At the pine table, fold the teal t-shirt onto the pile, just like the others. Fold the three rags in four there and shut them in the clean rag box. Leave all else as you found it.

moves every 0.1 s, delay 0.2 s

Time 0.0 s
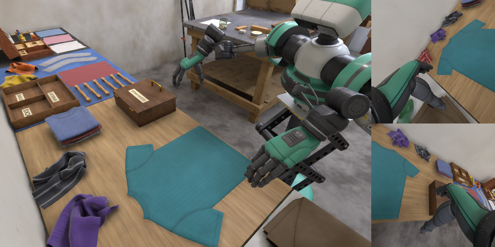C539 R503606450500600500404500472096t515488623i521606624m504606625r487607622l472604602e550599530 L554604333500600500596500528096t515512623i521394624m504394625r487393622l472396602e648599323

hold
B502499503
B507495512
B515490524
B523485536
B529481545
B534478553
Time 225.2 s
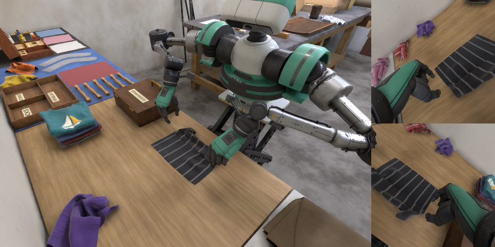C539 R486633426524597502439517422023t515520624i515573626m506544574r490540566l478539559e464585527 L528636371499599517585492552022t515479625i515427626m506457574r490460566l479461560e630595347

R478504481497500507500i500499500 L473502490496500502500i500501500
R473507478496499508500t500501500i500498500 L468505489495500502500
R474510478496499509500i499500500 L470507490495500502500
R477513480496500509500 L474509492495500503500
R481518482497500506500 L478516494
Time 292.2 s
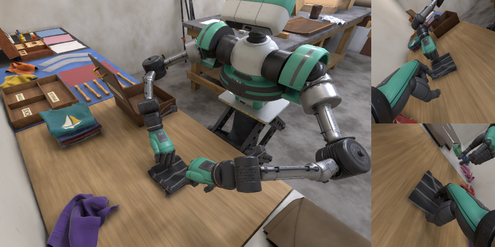C539 R481652379486599490564501423023t515520624i515573625m506544574r490541566l478539560e462604485 L511631341490599510572514432020t515478625i515429626m506456574r490460566l479461559e606607345

hold
hold
hold
R500499500
hold
R500499500
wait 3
R500501500
R500503500
R500504500
R500503500
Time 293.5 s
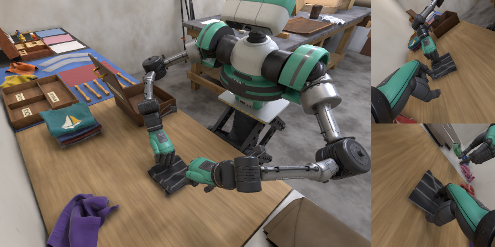C539 R480652379486598489564501423023t515520624i515573625m506544574r490541566l478539560e462604485 L511631341490599510572514432020t515478625i515429626m506456574r490460566l479461559e606607345

R500503500
R499503500
R499504500i499501500
hold
hold
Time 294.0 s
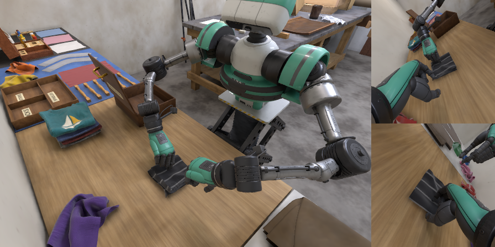C539 R480654379486598489564500423023t515520624i516573625m506544574r490541566l478539560e462605485 L512631341490599510572514432020t515478625i515429626m506456574r490460566l479461559e606607345

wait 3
Ri499502501
Ri500502501
Ri500503501
hold
R499504500500500500500i500503500
R499504501498500498500
R499503501497500497500
R499503501496500496500
R500503501496500497500
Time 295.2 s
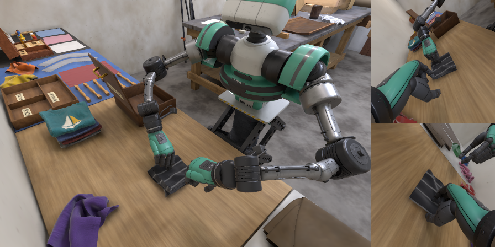C539 R480654379488598487564498423023t515520624i515573625m506544574r490541566l478539560e462606486 L512631341490599510572514432020t515478625i515429626m506456574r490460566l479461559e606607345

R500504500498500498500
R500504500i500499500
Rt501501500i500498500
R500503500
hold
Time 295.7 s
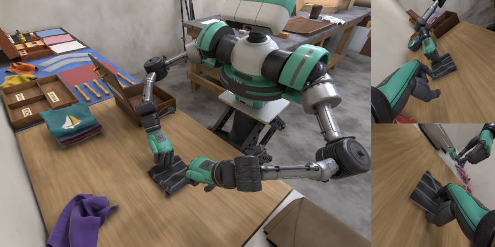C539 R480653379492598483564492423025t514519624i515575626m506544574r490541566l478539560e462607489 L512631341490599510572514432020t515478625i515429626m506456574r490460566l479461559e606607345

hold
Rt501502501
R500503500500500500500
hold
R500504500501500501500t502502500
Rt501503500i500498500
R500503500
Rt500505500i500496500
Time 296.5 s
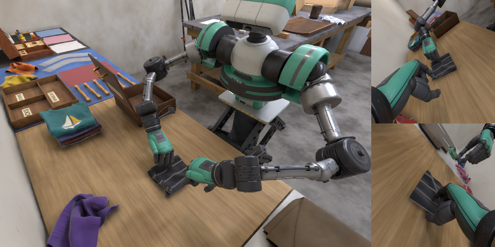C539 R480653379491598484564493423023t515520625i515573626m506544574r490541566l478539560e462607488 L512631341490599510572514432020t515478625i515429626m506456574r490460566l479461559e606607345

Rt500507499i500494499r500500499l501500499
Rt501516497i501487497m500500497r500500497l501500497
Rt501503499i500499500m499500500r500499500l501500500
Rt501499500m500500501l500500501
R501503500t501507499i501494499m500499500r500500501l500500501
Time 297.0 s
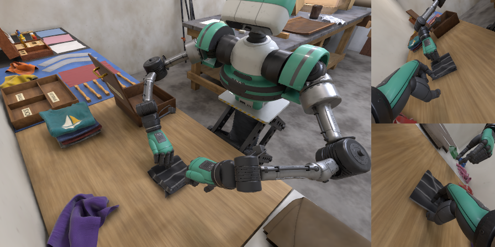C539 R480654379491598484564494423013t514527624i516565624m507544573r490541565l479539559e462607488 L511631341490599510572514432020t515478625i515429626m506456574r490460566l479461559e606607345

Rt502516496i502483495m500500497r500500497l500500497
Rt502519494i502482494m500500497l501500497
Rt502515495i502487496m500500497r500500497
R500503500t501512496i501493498m500500497r500500497l501500498
R499504500t502517494i502489496m500500497l500500498
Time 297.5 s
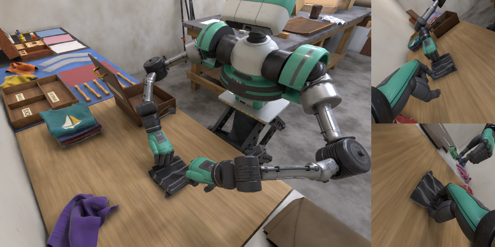C539 R480654379491598484564493423000t515535622i517555622m506544571r490540563l479539557e462607488 L511631341490599510572514432020t515478625i515429626m506456574r490460566l479461559e606607345

Rt502522492i503485494m500500497r500500497l500500498
R499503500t502528487i504479489m500500497r500500497l500500498
Rt502529486i503477488m500500497l500501498
Rt503534481i503471482m500500497r500501498l500501498
Rt505536479i506468480m500501498
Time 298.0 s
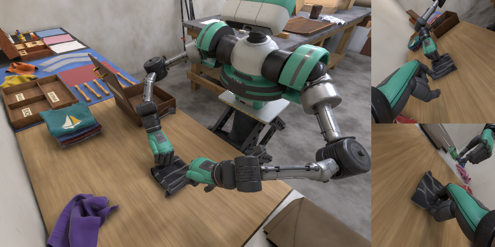C539 R480654379491598483564493423000t518539622i520553622m506544566r490540559l479539554e462607488 L512631341490599510572514432020t515478625i515429626m506456574r490460566l479461559e606607345

Rt505537478i507467479l500501499
R499504500t505538477m500501499r499501499l500501499
Ri508466478
Rr500501499l500501499
Rt506539476i508465477r500502499
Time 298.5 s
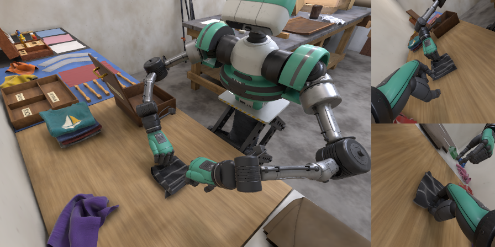C539 R480654379491598483564493423000t516540622i517553623m506545563r490541557l478541551e462607488 L512631341490599510572514432020t515478625i515429626m506456574r490460566l479461559e606607345

hold
R499503501
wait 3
R498496502
R498488504
R498478506
R498470508t504533482i506470482m500500499
R499466509t503527487i505476488m500501498r500501498l500501499
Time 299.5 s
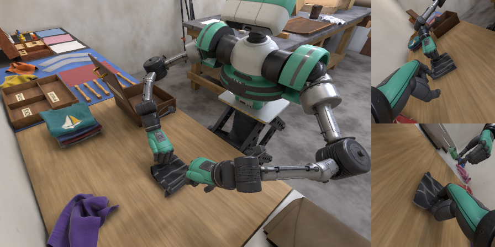C539 R480653379491598484564493423000t516540623i517553623m506545563r490543556l478542551e462606489 L511631341490599510572514432020t515478625i515429626m506456574r490460566l479461559e606607345

R501466510501500499500t502520492i503483493
R503466510501500498500t502518493i503484494r500501499
R504466511t502519492m500500501r500500501l500499500
R505467513501500498500t501520492l501499501e496485509
R505469515i500483492
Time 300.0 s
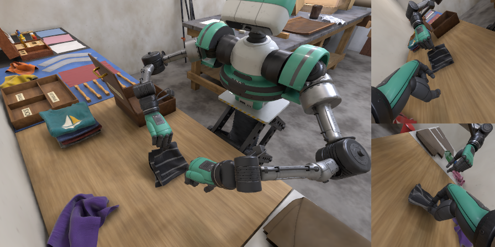C539 R480635384492598484564493423000t516538623i518553624m507546561r490544554l478543550e460600493 L511631341490599510572514432020t515478625i515429626m506456574r490460566l479461559e606607345

R505471516501499498500t503520492i499482491
R505474517501499498500t504518493i501483492
R505476519501500498500t506520492i504481491
R504477523502500498500t506518493i503482492
R504477527502499498500t506518493
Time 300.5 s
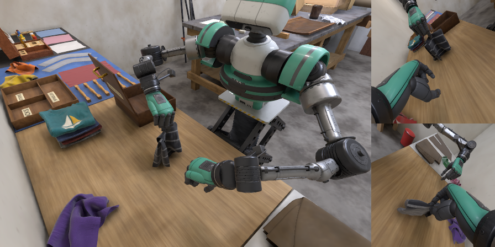C539 R482619393495599485564492424000t512541623i517553624m507546562r490543556l478542551e458594498 L511631341490599510572514432020t515478625i515429626m506456574r490460566l479461559e606607345

R504478529502499498500t506520491i504480490
R503480531502499498500t507525489i505476487
R502481532502499498500t508529486i506472484
R500484532502499497500t508533482i507468480
R498487532t509536479i508464477
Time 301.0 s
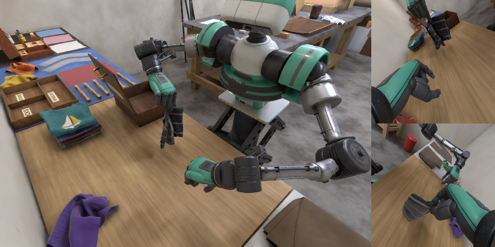C539 R484608407498599488564492424000t511542623i517553624m507546562r490543556l478542551e459589509 L511631341490599510572514432020t515478625i515429626m506456574r490460566l479461559e606607345

R495490530502500498500t510539475i509461473
R492493528502499498500
R490495527t510539475i509461472
R489496527501500498500t509537478i508463475
R488497528t508530484i506469482r499500499
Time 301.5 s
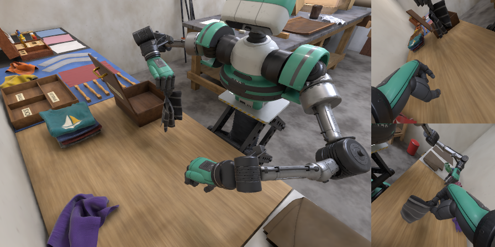C539 R481601424501600490565492424000t511543622i517553625m507546562r490543556l478542551e462586523 L511631341490599510572514432020t515478625i515429626m506456574r490460566l479461559e606607345

R486497529501500499500t507523490i505476488m500500499r499501498l500501499
R485496529501499499500t506518493i503481491r500501499
R484497530
R482498530501500499500m500500501r500500501l500499501
R481498530502500499500r500499501
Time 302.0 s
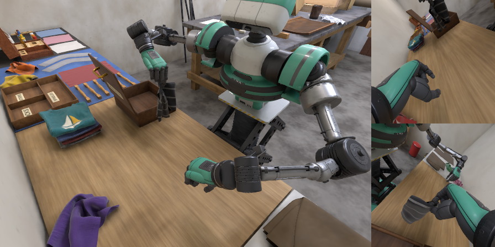C539 R474600439503600491565491425000t511542623i517553625m507546561r490544555l478543550e469581536 L511631341490599510572514432020t515478625i515429626m506456574r490460566l479461559e606607345

R480498530502500499500
R480498530501500499500
R482499524501500499500l501500500
R486499517501500499500
R493500509
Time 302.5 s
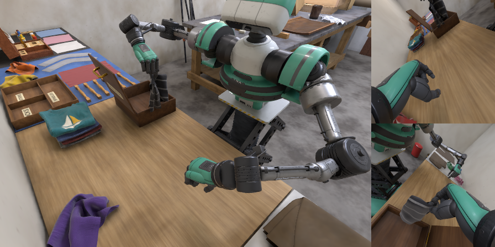C539 R464599453505600493565492425000t511542623i518553625m507546562r490543556l478542551e477576546 L511631341490599510572514432020t515478625i515429626m506456574r490460566l479461559e606607345

R498500503
hold
hold
hold
hold
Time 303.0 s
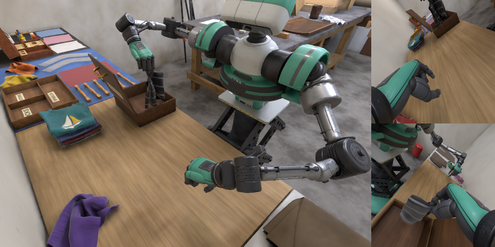C539 R459599459506600494565492424000t511542623i518553625m507546562r490543556l478542551e479575548 L511631341490599510572514432020t515478625i515429626m506456574r490460566l479461559e606607345

hold
hold
hold
hold
hold
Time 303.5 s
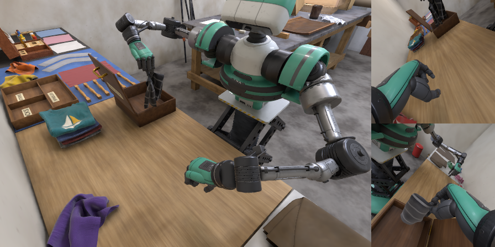C539 R459599459506600494565492424000t511542623i518553625m507546562r490543556l478542551e479575548 L511631341490599510572514432020t515478625i515429626m506456574r490460566l479461559e606607345

hold
hold
hold
hold
hold
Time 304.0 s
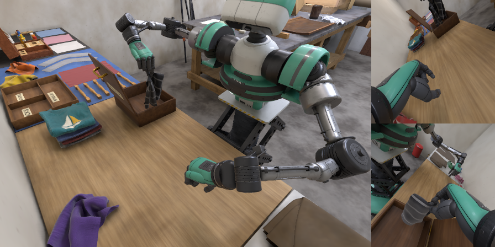C539 R459599459506600494565492424000t511542623i518553625m507546562r490543556l478542551e479575548 L511631341490599510572514432020t515478625i515429626m506456574r490460566l479461559e606607345

hold
hold
hold
hold
hold
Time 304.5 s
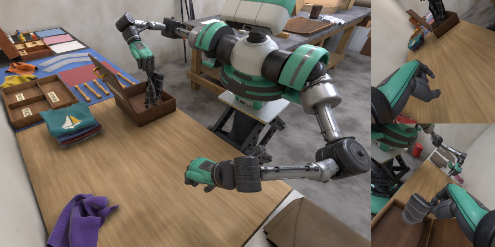C539 R459599459506600494565492424000t511542623i518553625m507546562r490543556l478542551e479575548 L511631341490599510572514432020t515478625i515429626m506456574r490460566l479461559e606607345

hold
hold
hold
hold
hold
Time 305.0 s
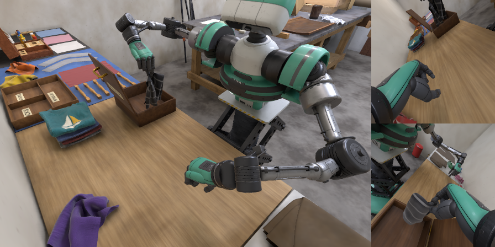C539 R459599459506600494565492424000t511542623i518553625m507546562r490543556l478542551e479575548 L511631341490599510572514432020t515478625i515429626m506456574r490460566l479461559e606607345

hold
hold
hold
hold
hold
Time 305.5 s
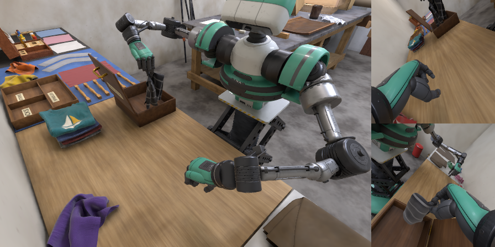C539 R459599459506600494565492424000t511542623i518553625m507546562r490543556l478542551e479575548 L511631341490599510572514432020t515478625i515429626m506456574r490460566l479461559e606607345

hold
hold
hold
hold
hold
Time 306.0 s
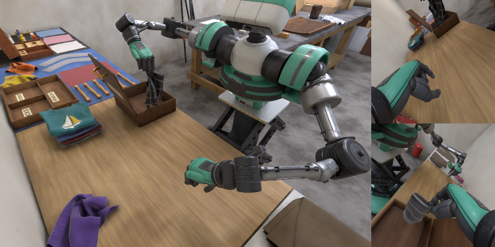C539 R459599459506600494565492424000t511542623i518553625m507546562r490543556l478542551e479575548 L511631341490599510572514432020t515478625i515429626m506456574r490460566l479461559e606607345

hold
hold
hold
hold
hold
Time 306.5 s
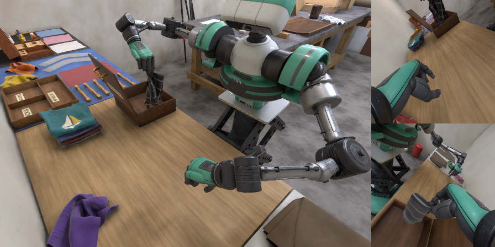C539 R459599459506600494565492424000t511542623i518553625m507546562r490543556l478542551e479575548 L511631341490599510572514432020t515478625i515429626m506456574r490460566l479461559e606607345

hold
hold
hold
hold
hold
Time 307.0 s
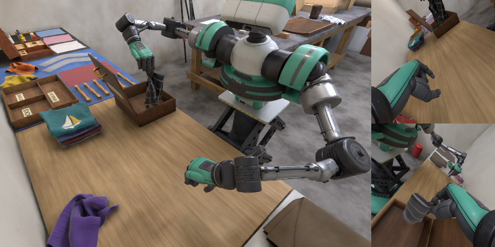C539 R459599459506600494565492424000t511542623i518553625m507546562r490543556l478542551e479575548 L511631341490599510572514432020t515478625i515429626m506456574r490460566l479461559e606607345

R497501504500503500500
R494503509500506500500
R491507514500510499500
R490511515500513499500e518493514
R491514513501514499500e518493513
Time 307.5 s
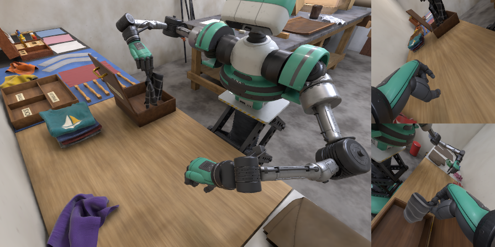C539 R457600461505600494560492421000t511542623i518553625m507546562r490543556l478542551e480574549 L511631341490599510572514432020t515478625i515429626m506456574r490460566l479461559e606607345

R493515509501513499500e516493511
R496520505501512499500
R498522503500511500500
R498522504501510500500
R496520505500509500500t506521491i503478490
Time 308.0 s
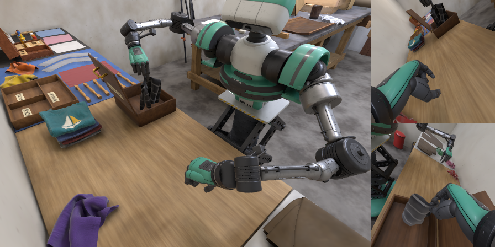C539 R453609466506600494540492409000t512542623i518553625m507546562r490543556l478542551e489570555 L511631341490599510572514432020t515478625i515429626m506456574r490460566l479461559e606606345

R494518508t506518492i503481491
R491516512499502499500i503481491
R488514514
R488513515i504481491
R489514514499499500500
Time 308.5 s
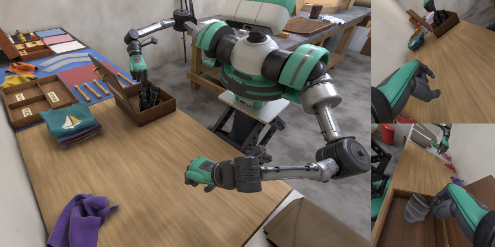C539 R450618470506600493530491405000t511542623i516553625m507546562r490543556l478542551e493568558 L511631341490599510572514432020t515478625i515429626m506456574r490460566l479461559e606607345

R489515513498498499500
R489515512498498499500
R490515512499498499500
R492513510499499499500
R495509507
